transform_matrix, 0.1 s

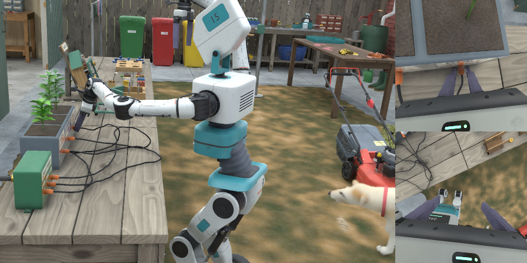R 341 -148 469, 0 0 -100, 0 -100 0, 128. L 720 185 57, 45 -4 -89, 51 -81 30, 30. Base. Camera -698 1882 775, 39 -86 -31, -90 -43 6
right matrix: 1.000 0.000 0.001 0.341 0.000 -1.000 0.001 -0.148 0.001 -0.001 -1.000 0.469; gripper: 0.128
left matrix: 0.731 0.514 0.450 0.720 0.592 -0.805 -0.041 0.185 0.341 0.296 -0.892 0.057; gripper: 0.030
base: 0.000 0.000 0.000

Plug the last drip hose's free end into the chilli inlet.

right matrix: 1.000 0.000 0.001 0.342 0.000 -1.000 0.001 -0.148 0.001 -0.001 -1.000 0.469
left matrix: 0.730 0.517 0.447 0.720 0.593 -0.804 -0.039 0.184 0.339 0.294 -0.894 0.059
